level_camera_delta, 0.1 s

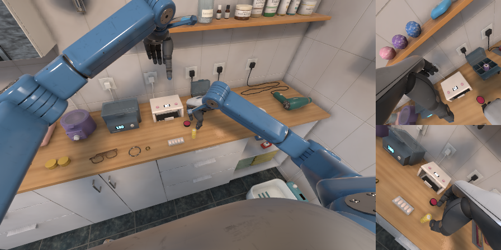R 36 573 584, 0 100 1, -44 -1 90, 32, tips 21 30 176, 21 104 178, 9 61 105, -14 57 93, -31 56 84. L -103 318 687, 0 100 0, 28 0 -96, 136, tips 22 15 175, 30 -149 177, 6 -149 178, -18 -150 173, -40 -147 146. Camera 692, 0 72 70, 100 0 0

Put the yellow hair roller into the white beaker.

R498506495499500500500t500500500i500500500m500500500r500500499l501500500 L500500500500500500500
